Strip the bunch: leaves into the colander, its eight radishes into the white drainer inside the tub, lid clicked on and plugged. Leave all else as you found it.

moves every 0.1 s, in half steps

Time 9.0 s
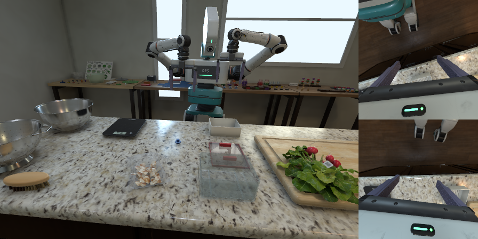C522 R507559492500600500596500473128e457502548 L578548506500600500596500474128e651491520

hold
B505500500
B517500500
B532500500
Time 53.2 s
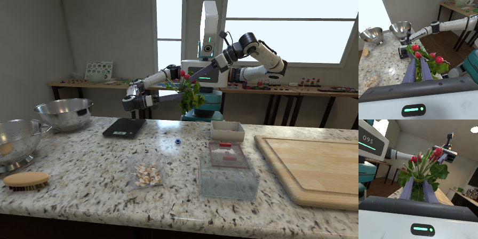C522 R506554446598483508503475403032e433559516 L514534439423556532534494594012e622522460

hold
L497510506500502498497
hold
L497510506500500498497
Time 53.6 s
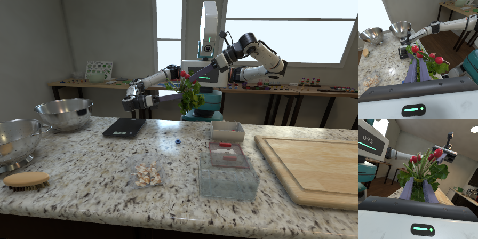C522 R506554446598483508503475403032e433559516 L514534439423556532534494594003e622522460

hold
L499510504502502498497
hold
hold
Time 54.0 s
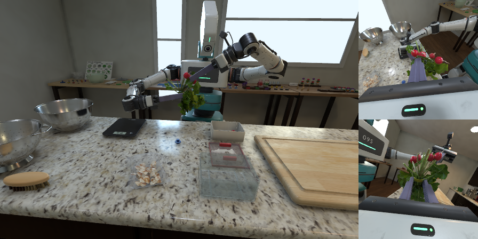C522 R506554446598483508503475403032e433559516 L514534439423555532534493594000e622522460

hold
L508504499500500498540
L521498493
L532490486
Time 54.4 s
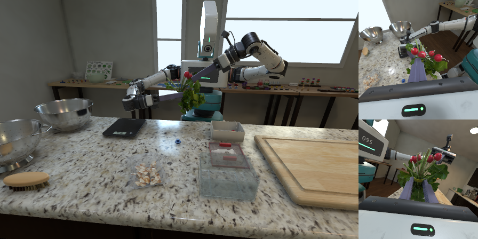C522 R507553446598482508503474403032e433559516 L517534438424556532534493594000e623522460

L540482483
L536482484
L528488489
L515494494
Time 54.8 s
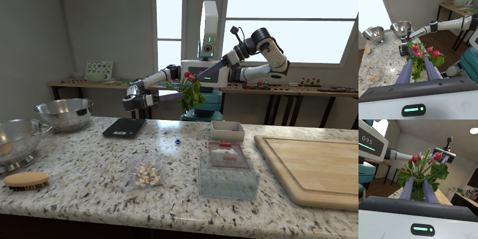C522 R507553446598482507503474403032e433559515 L524530435424556532534493594040e626521461

hold
hold
hold
hold
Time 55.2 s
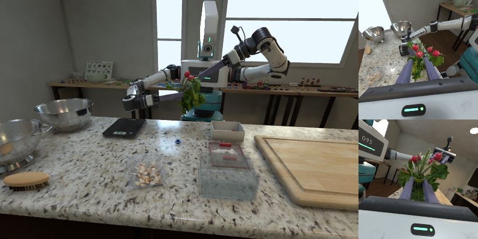C522 R507553446598482507503475403032e433559515 L524530435424556532534493594040e626521461

hold
hold
hold
hold
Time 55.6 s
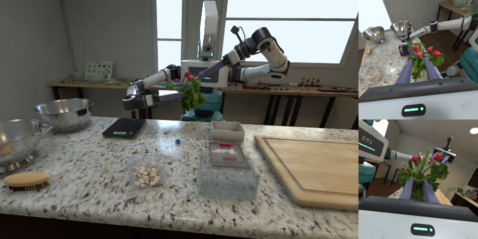C522 R507553446598482507503475403032e433559515 L524530435424556532534493594040e626521461

L490488501500500500497
L475476503
L457468507
L444470509
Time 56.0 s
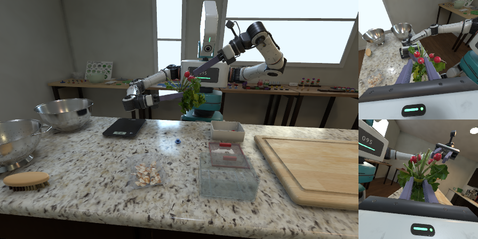C522 R507553446598482507503475403032e433559515 L517525436424556533535493593040e621519460

L448494512
L460518513e488500498
L472524513500500500500
L478518511500500500496
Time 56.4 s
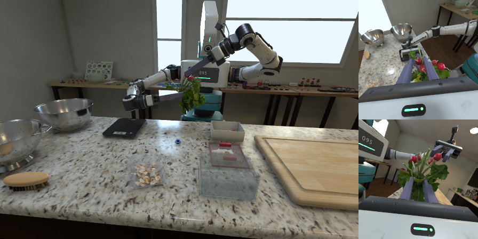C522 R507553446598482507503475403032e433559515 L509528438424556532535493594033e615517460

L485512508
L496504501500500500496
hold
L500500500500500500496
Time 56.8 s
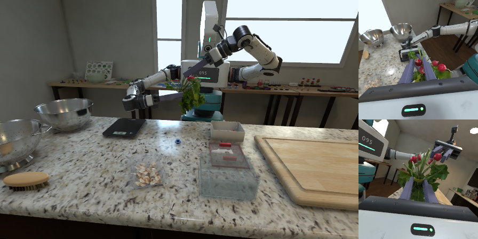C522 R507553446598482507503474403032e433559515 L508529439424556532535493594025e615518459

hold
L500500500500500500496
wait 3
L500500500500500500496
hold
hold
L505484495
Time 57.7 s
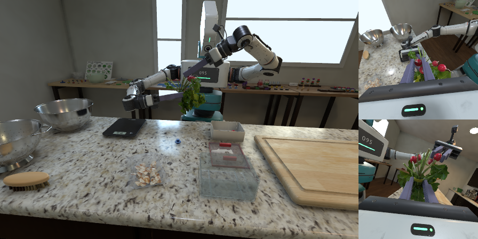C522 R507553446598482507503475403032e433559515 L508529439424556532535493594024e615518459

L511470489
L530468486499498496500
L555480483495496491500
L585516485494492481500
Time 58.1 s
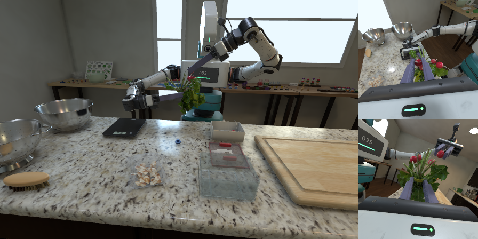C522 R506553446598482507503475403032e433559516 L514524436426560531533493594024e616515461

L608546488495490473500e572492517
L610574492494488469500e578500520
L597596496494488469500e572510521
L578612502494490469500
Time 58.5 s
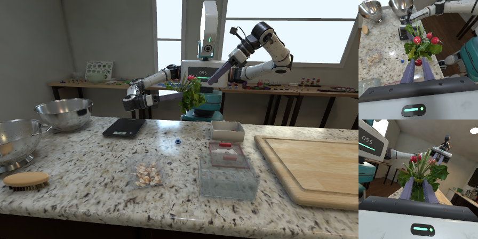C522 R507553446598482508503474403032e433559515 L537540434438575521522492597024e633516465

L560622506494490471500
L541630511495490473500
L529632514495492477500e524522505
L519632512496494481500
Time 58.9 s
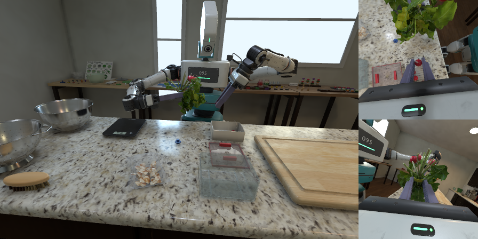C522 R507553446598482507503474403032e433559516 L548568436453587513514492599024e642521467

L513628510498494486500
L505614505
L502592500498500498510
L500564500498500500508
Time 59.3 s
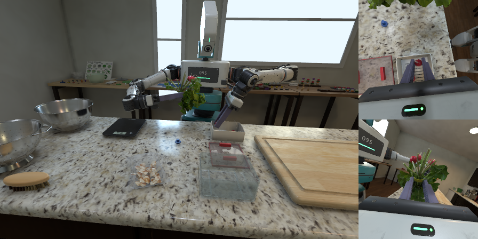C522 R507553446598482507503475403032e433559516 L549593438459590511511492599024e643530466

L500540500
L500518500
hold
hold
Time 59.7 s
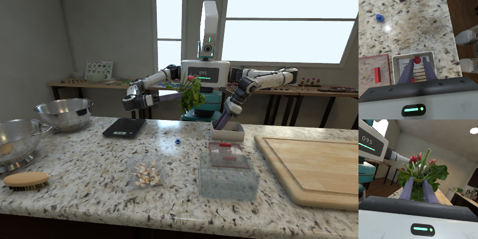C522 R507553446598482507503474403032e433559516 L549599438459590511511493599032e643532466

hold
hold
hold
L500482500
L500460500e498478502
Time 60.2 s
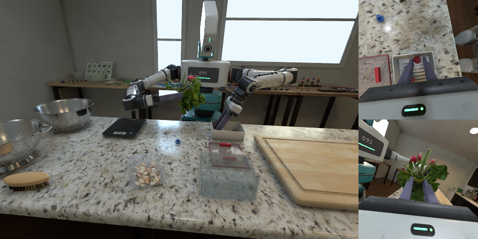C522 R507553446598482507503475403032e433559515 L549597438459590511511493599032e643531466

L498430500e498466504
L494406499500504500507e494462503
L476394499501512504500e476464495
L456392498501518508500e455464486
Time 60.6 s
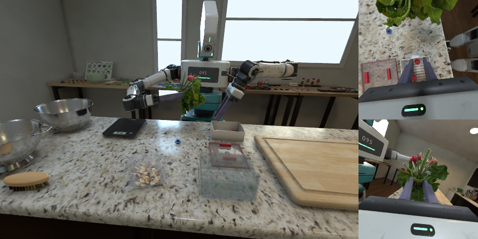C522 R507553446598482508503474403032e433559515 L547578437458590512515493599032e640524466

L444392497499524510500
L442392497499526510500
L440394496500526512500
L440396496500526512500
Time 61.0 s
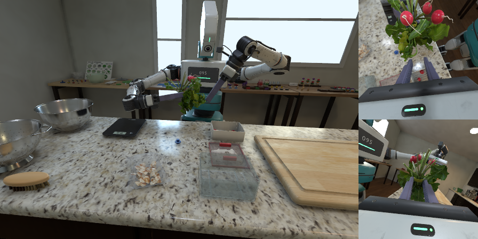C522 R506553446598482508503474403032e433559516 L535554436454586521533495594039e626516462

L439400500498526512500
L441412505499524510500e411462503
L455438504501518508500e427470505
L471462502501512506500
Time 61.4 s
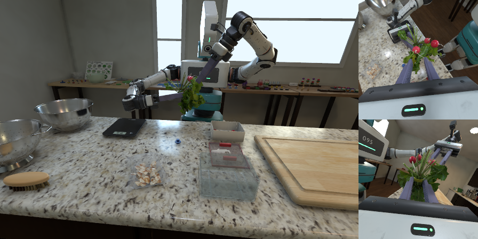C522 R506553446598482508503474403032e433559515 L523534436452583528549499587039e608509462

L488482498
hold
hold
L500500500
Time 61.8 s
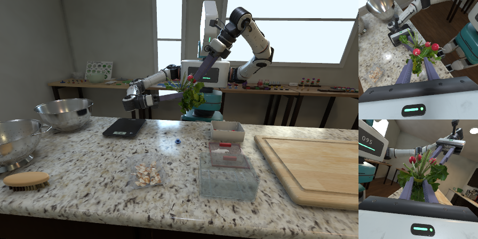C522 R507553446598482507503474403032e433559515 L522532436451582529551499586039e604508463

hold
hold
hold
hold
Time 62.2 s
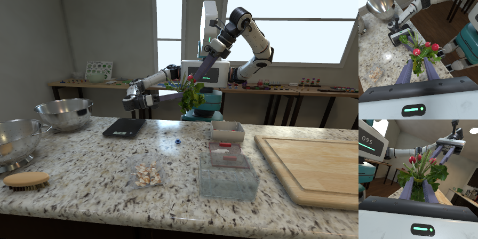C522 R507553446598482507503474403032e433559515 L522532436451582529551499586039e604508463

hold
hold
hold
L490506503
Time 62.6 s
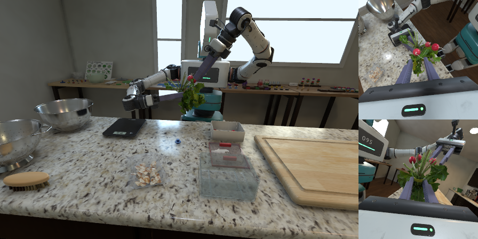C522 R507553446598482507503475403032e433559515 L522532436451582529551499586039e604508463

L479510507
L472510515
L467510520500502500496
L472504517
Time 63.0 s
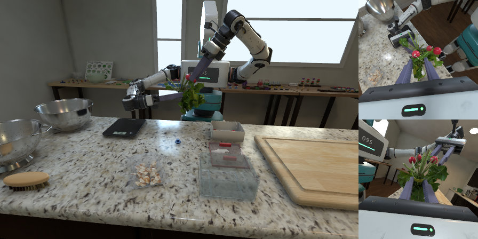C522 R507553446598482507503474403032e433559515 L516534439451582529551499586039e602508462

L478502513
L487500508
L494500503500500500496
hold
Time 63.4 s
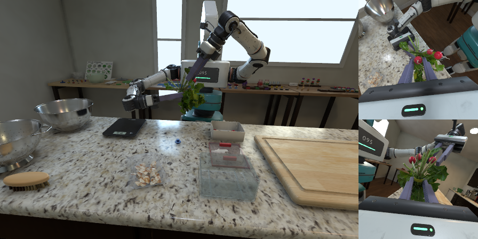C522 R506553446598482508503474403032e433559515 L513534440451582530551499586031e600508463

L500500500500500500496
hold
L500502500500498500496
hold
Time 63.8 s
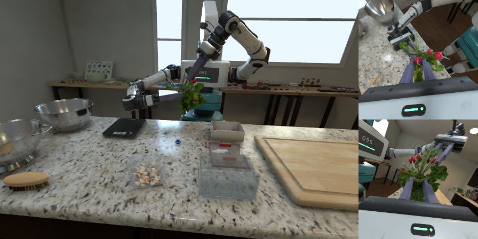C522 R507553446598482508503474403032e433559515 L513534440451582530551499586026e600508463

L500502498500500500496
hold
L500500500
hold
